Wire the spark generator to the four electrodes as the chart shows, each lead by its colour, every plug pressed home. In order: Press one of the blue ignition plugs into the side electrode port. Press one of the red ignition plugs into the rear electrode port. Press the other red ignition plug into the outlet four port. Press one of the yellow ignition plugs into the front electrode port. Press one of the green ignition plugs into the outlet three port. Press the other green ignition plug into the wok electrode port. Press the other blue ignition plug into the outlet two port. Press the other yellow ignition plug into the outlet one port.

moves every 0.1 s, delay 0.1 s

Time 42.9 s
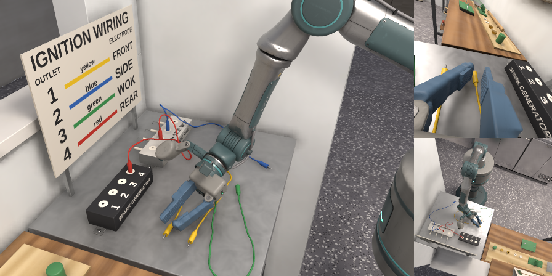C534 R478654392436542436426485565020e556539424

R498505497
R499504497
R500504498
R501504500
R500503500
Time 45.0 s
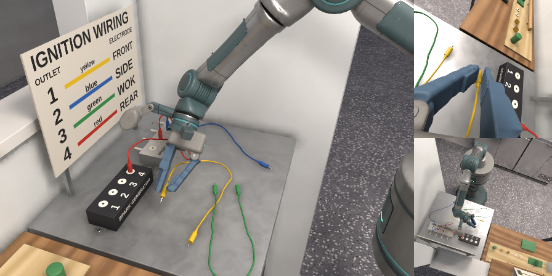C534 R475640405470573438405479521010e562529424

R496483534520481499500
R496485535520481500500
R496486535520481502500
R495487536520481503500
R495489537520481504500
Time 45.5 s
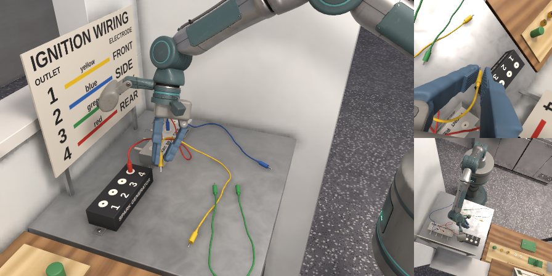C534 R472633422488591460404479481010e561529424

R494491537519481505500
R494493538519481506500
R493495538519482507500
R492499538519482509500
R492505538518482510500
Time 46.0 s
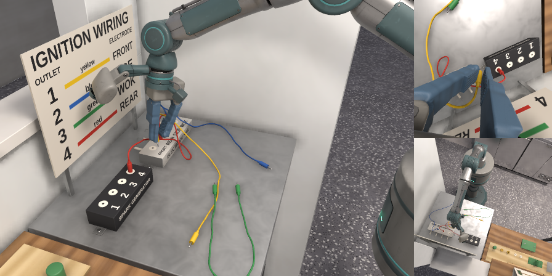C534 R468629441487599488418483445010e561529423

R493512535517482511500
R493519530516482512500
R495522520514484512500
R497522512511487510500
R500517505507492507500
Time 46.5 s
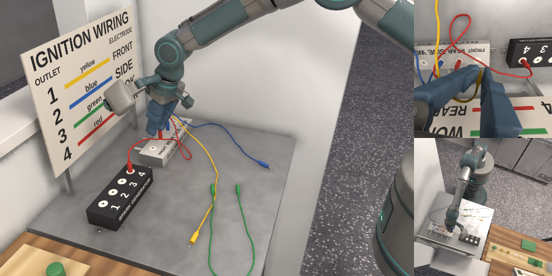C534 R464636457469595510442489420010e563527425

R501512501504496504500
R502506500502498502500
hold
hold
hold
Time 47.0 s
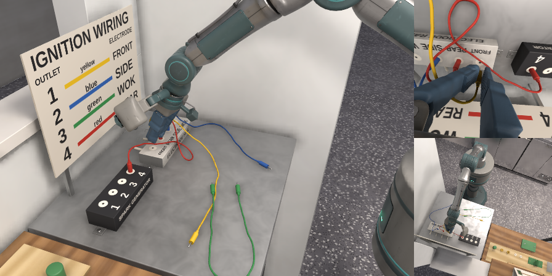C534 R463642458461591514449492414010e563528425

hold
R497499502501498501500
R494500505502496502500
R493503506503494502500
R495506506504494502500
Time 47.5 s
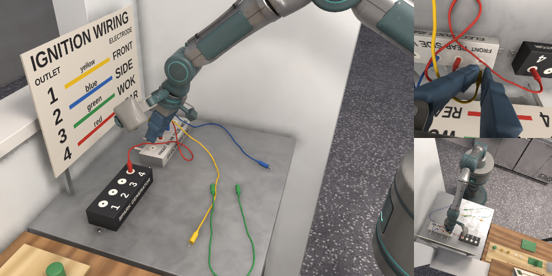C534 R462642459460591514452492413010e562529426

R500507502
R505505498501499501500
R508501495
R510500495
R509500496
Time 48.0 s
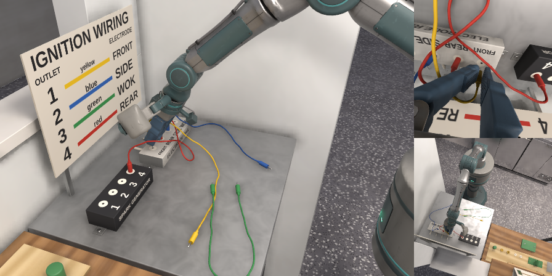C534 R461645460458589515456494410010e562530426

R506499498
hold
R501499500
R501501500
R502503500
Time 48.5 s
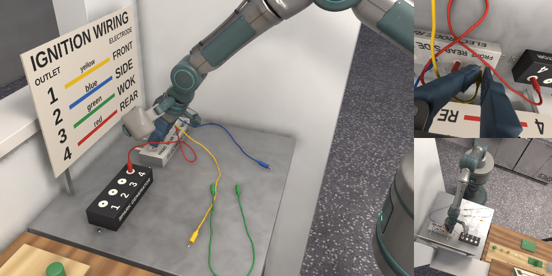C534 R464645459458589515456494410010e563528426

R502503500
R502503500
R501502500
hold
hold
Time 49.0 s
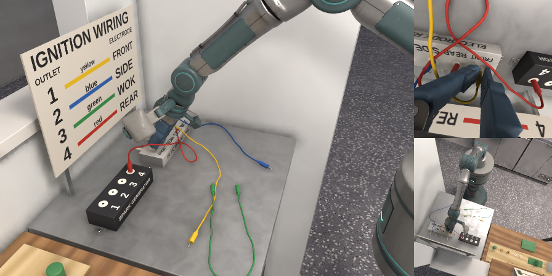C534 R464647459457589515456494410009e562529426

R502504500498500497500
R502507500497500494500
R503510499496499491500
R504510499496499491500
R505512499496499493500
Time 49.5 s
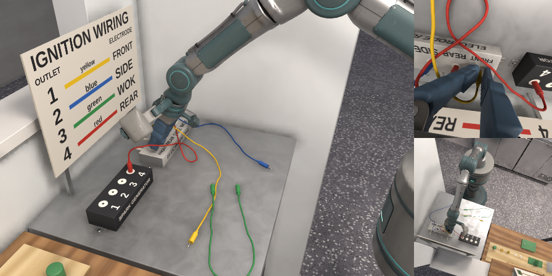C534 R464648459463592512456495410009e561532427

R505514499497500496500
R503511499
R503509499499500498500
R503505499
R502500499
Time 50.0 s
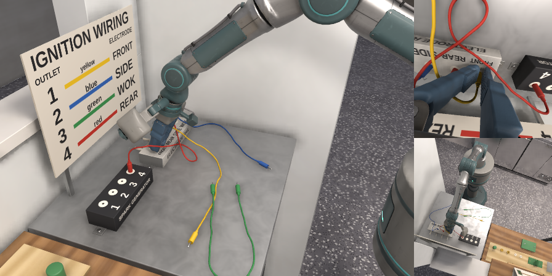C534 R464650458467594510456494410009e560535428

R502499499
hold
hold
R502499499500500500510
R502499499500500500507
hold
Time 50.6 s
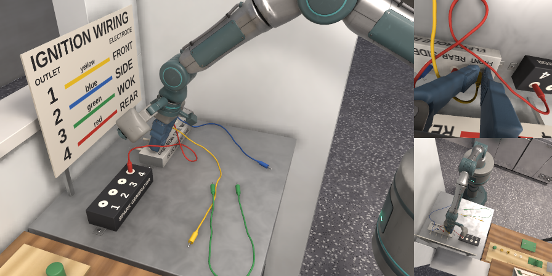C534 R464649458469595509456494410009e560535428

R501499499
hold
hold
hold
hold
R507488498
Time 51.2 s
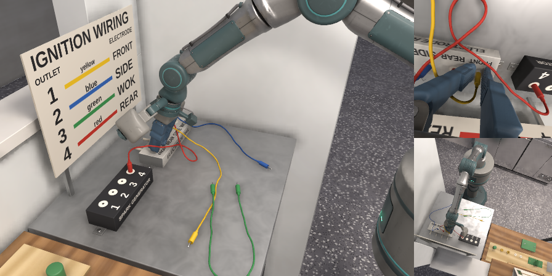C534 R464650458469595509456494410016e559535427

R514476495499499499500
R520466491498494497500
R522465488496489494500
R522468487494483491500
R520472486493478488500
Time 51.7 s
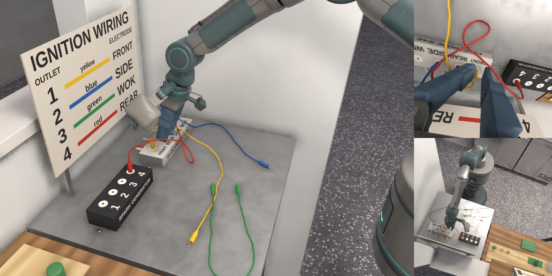C534 R471639455472596505463494407016e565525426

R520476486493475486500
R521476485494475484503
R523476484496476484500
R523477483497476484505
R524479482498475484500
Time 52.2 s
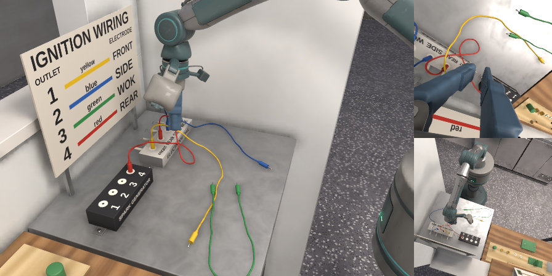C534 R482625447499599488504488401021e566524426

R524481482500475483500
R524484480501476483500
R524486478503476484505
R525490478504475484500
R525493477506475484500
